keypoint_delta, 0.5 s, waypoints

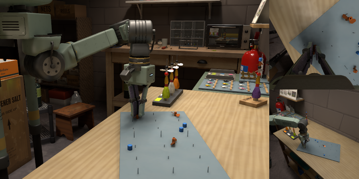R 14 275 800, 0 100 0, 83 0 -56, 7. Base. Camera 310, 0 25 97, 100 0 0

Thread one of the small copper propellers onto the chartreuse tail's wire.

R514434522508501500493501501
